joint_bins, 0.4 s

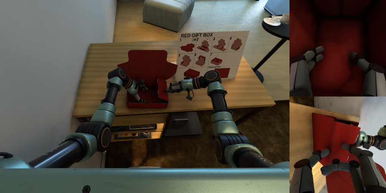R joints 21 11 72 68 -87 -103, 560 -130 919, 13 83 -54, -25 55 79, 11, tips 0 -30 142, 12 18 147, -12 -22 98. L joints 29 -11 58 24 -82 1, 575 2 842, 5 -57 -82, -100 1 -7, 68, tips 0 41 145, 12 -44 147, -12 -46 146. Torso joints 784. Base. Head 0 57. Camera 120 -1 1533, 54 0 -84, 0 -100 0

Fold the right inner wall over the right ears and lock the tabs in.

129 112 141 71 120 128 0 128 129 127 128 120 126 128 128 128 128 128 127 128 128 128 146 128 128 128 128 128 128 128 128 128 128 128 128 128 128 128
